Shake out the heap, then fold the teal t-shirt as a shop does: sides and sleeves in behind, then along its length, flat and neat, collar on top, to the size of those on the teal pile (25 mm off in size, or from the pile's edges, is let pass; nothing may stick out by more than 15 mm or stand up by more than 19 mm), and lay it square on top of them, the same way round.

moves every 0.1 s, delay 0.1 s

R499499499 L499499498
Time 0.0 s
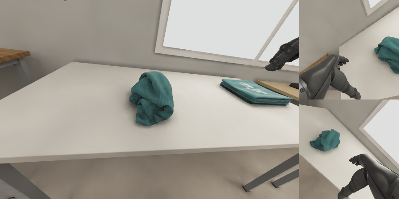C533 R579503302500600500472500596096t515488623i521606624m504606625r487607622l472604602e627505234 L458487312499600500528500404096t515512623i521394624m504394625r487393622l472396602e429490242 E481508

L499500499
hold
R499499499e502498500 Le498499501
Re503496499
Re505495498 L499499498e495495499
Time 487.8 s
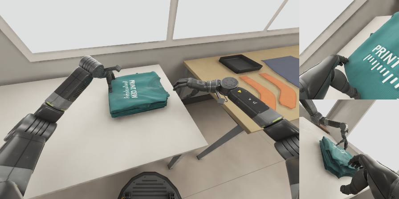C548 R546604361445581520424441527071t514504624i521589625m504590625r488590621l473590609e618583275 L442605382500600505508505400096t515512623i521394624m504393626r488393622l472396602e401583293 E500542

L498502498m500501500
Lt500501500
hold
hold
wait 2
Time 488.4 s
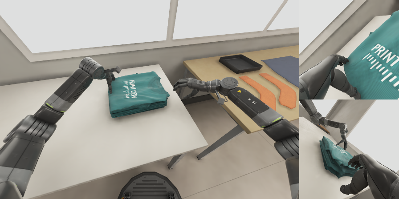C548 R545604361444581520424441527071t514504624i521589625m504590625r488590621l473590609e618583276 L441606382500600506508506401096t515512623i521394624m504393625r488393622l472396602e400584293 E500542

L499496498t499501500m499501500
L499490498
L499481499500501500500i500501501
L501475500501504500500m500501500
L506474503502507500500
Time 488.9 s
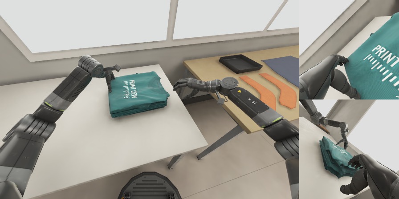C548 R545604361445581520424441527071t514504624i521589625m504590625r488590621l473590609e618583275 L441602381500600505508505400096t515512623i521394624m503394625r488393622l472396602e400582293 E500542

L510476505502510500500i500499500m501500500
L515479508502511500500
L517480509502511499500
L519482509502511499500
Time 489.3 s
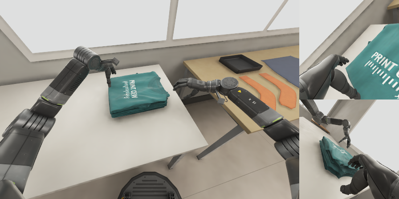C548 R546604361445581520424441527071t514504624i521589625m504590625r488590621l473590609e618583276 L445593384500600508496508400096t515513623i521395624m504394625r488393622l472396602e402579296 E500542

L518483509503511500500
L518484508503513500500
L518485507503514499500
L518485506502515499500
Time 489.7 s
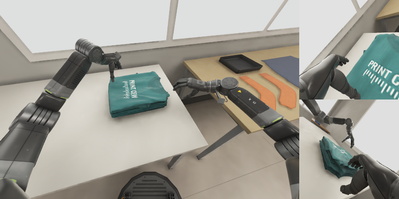C548 R545604361445581520424441527071t514504624i521589625m504590625r488590621l473590609e618583275 L452587387502599510480511403096t515513623i521394624m504394625r488393622l472396602e406575300 E500542

L517487506502514499500
L514489505502512499500
L511492503502509499500
hold
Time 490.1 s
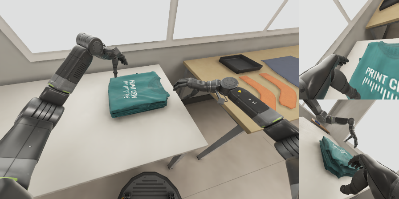C548 R545604361445581520424441527071t514504624i521589625m504590625r488590621l473590609e618583275 L459582390505599512462513408096t515513623i521394624m504394625r488393622l472396602e410572303 E500542

R499498499
L499499499500500500500
hold
hold
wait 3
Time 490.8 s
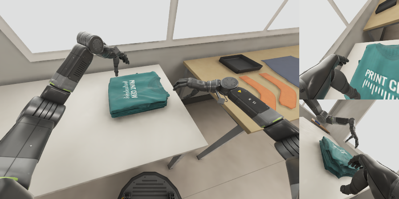C548 R545604361445581520424441527071t514504624i521589625m504590625r488590621l473590609e618583275 L461581391506599513458514410096t515513623i521394624m504394625r488393622l472396602e411572304 E500542

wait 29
R501499499499500498500
R502499498498499495500
R503500498498498492500
R502502497497496490500
R501503497497496490500
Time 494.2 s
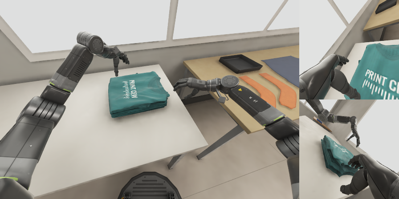C548 R546605361449584518420446527071t514504624i521589625m504590625r488590621l473590609e618580276 L461581391506599513458514410096t515513623i521394624m504394625r488393622l472396602e411572304 E500542

R500504497497496489500
R500505497497497490500
R499506497497497491500
R497508496498498494500
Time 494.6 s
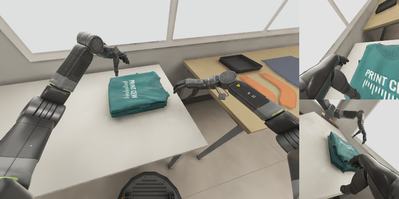C548 R547607360461591512412459525071t514504624i521589625m504590625r488590621l473590609e617577280 L461581391506599513458514410096t515513623i521394624m504394625r488393622l472396602e411572304 E500542

R495510496
R495509496
R495507497
R496503498
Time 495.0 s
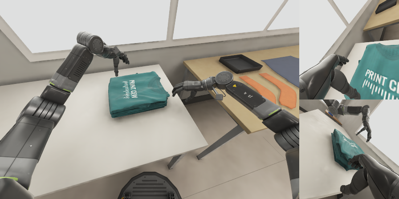C548 R547611358465593509410464524071t514504624i521589625m504590625r488590621l473590609e617577281 L461581391506599513458514410096t515513623i521394624m504394625r488393622l472396602e411572304 E500542

R496500498
R496499498
R495498498
R494499498
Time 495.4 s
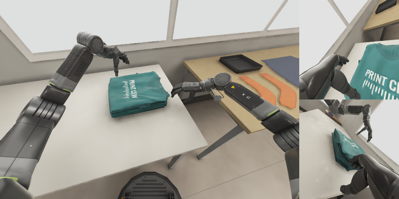C548 R545612358465593509410464524071t514504624i521589625m504590625r488590621l473590609e616577281 L461581391506599513458514410096t515513623i521394624m504394625r488393622l472396602e411572304 E500542

R494498498
R494499497
R495499497
R495499498
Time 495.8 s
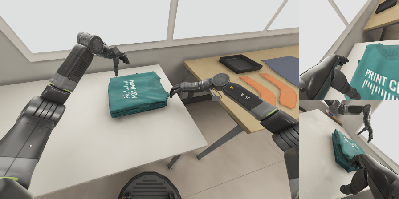C548 R543612357465593509410464524071t514504624i521589625m504590625r488590621l473590609e616577281 L461581391506599513458514410096t515513623i521394624m504394625r488393622l472396602e411572304 E500542

R494498498
R494498498
R494499497
R495499498
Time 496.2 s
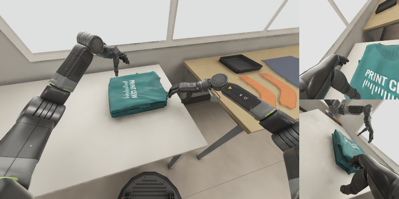C548 R541612357465593509410464524071t514504624i521589625m504590625r488590621l473590609e616578281 L461581391506599513458514410096t515513623i521394624m504394625r488393622l472396602e411572304 E500542

R497499498
hold
R499499499
hold
hold
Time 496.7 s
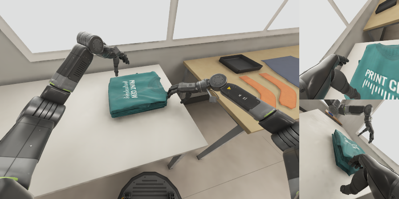C548 R539612357465593509410464524071t514504624i521589625m504590625r488590621l473590609e616578282 L461581391506599513458514410096t515513623i521394624m504394625r488393622l472396602e411572304 E500542

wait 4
R503499500
R506498501
R511498502
R514497503
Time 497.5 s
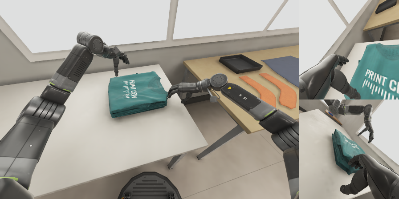C548 R541612357465593509410464524071t514504624i521589625m504590625r488590621l473590609e616578281 L461581391506599513458514410096t515513623i521394624m504394625r488393622l472396602e411572304 E500542

R516496503501501501500
R514495503501502503500
R511491503501503506500
R507487504502504507500
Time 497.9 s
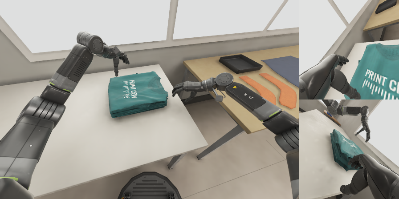C548 R547611359463592511411461526071t514504624i521589625m504590625r488590621l473590609e617577280 L461581391506599513458514410096t515513623i521394624m504394625r488393622l472396602e411572304 E500542

R504484505503504507500
R502484504503504507500
R500487503502503505500
R500490502501502504500
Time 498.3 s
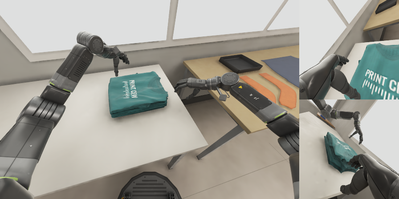C548 R548605361455588516417452529071t514504624i521589625m504590625r488590621l473590609e619578278 L461581391506599513458514410096t515513623i521394624m504394625r488393622l472396602e411572304 E500542

R499494501
hold
R499498499
hold
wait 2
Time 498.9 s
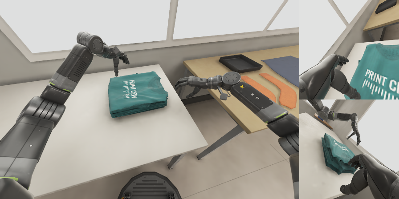C548 R548603362453587517419450529071t514504624i521589625m504590625r488590621l473590609e619578277 L461581391506599513458514410096t515513623i521394624m504394625r488393622l472396602e411572304 E500542

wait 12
Re495511500
Re491519499
Re489522499
Re488521500
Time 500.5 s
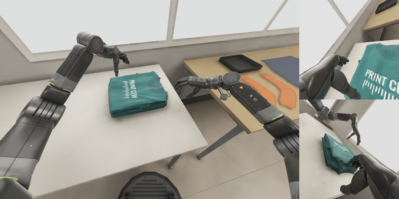C548 R548603362453586517419450529071t514504624i521589625m504590625r488590621l473590609e617582277 L461581391506599513458514410096t515513623i521394624m504394625r488393622l472396602e411572304 E500542

R499499499e486522500
Re484522501
Re483522501
R498496500500503499500
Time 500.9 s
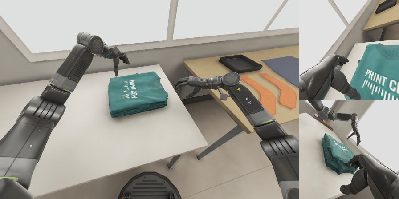C548 R548603362453586517419450529071t514504624i521589625m504590625r488590621l473590609e612590277 L461581391506599513458514410096t515513623i521394624m504394625r488393622l472396602e411572304 E500542

R496492502499506498500e496504502
R494485504498510496500
R490480506497513495500
R488478507497515494500
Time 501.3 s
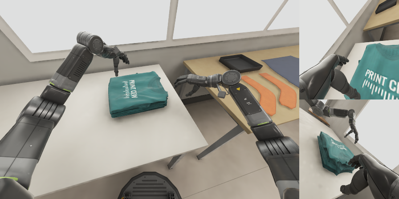C548 R547601363456588519420452536071t514504624i521589625m504590625r488590621l473590609e610593277 L461581391506599513458514410096t515513623i521394624m504394625r488393622l472396602e411572304 E500542

R486477506497516495500
R485477506497516495500
R485477505497515494500
R483478505496514494500e477504520
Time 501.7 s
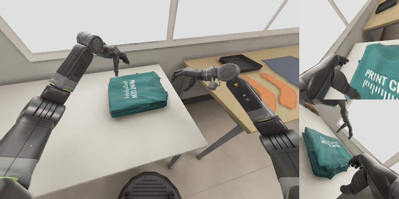C548 R543592366468592523426460555071t514504624i521589625m504590625r488590621l473590609e611587281 L461581391506599513458514410096t515513623i521394624m504394625r488393622l472396602e411572304 E500542

R483478505496513494500e445530526
R483480505495514495500e416544530
R484482504493515495500e407533529
R484484502493514495500e418514525
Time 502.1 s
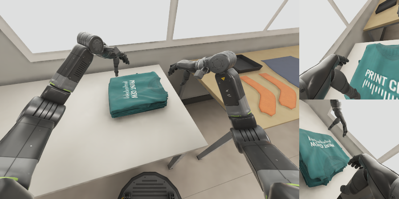C548 R536583369480595522437470572071t514504624i521589625m504590625r488590621l473590609e593595290 L461581391506599513458514410096t515513623i521394624m504394625r488393622l472396602e411572304 E500542

R485485500495511495500e438501519
R490490499496507496500e461497511
R495495499498504498500e481497505
R499498499
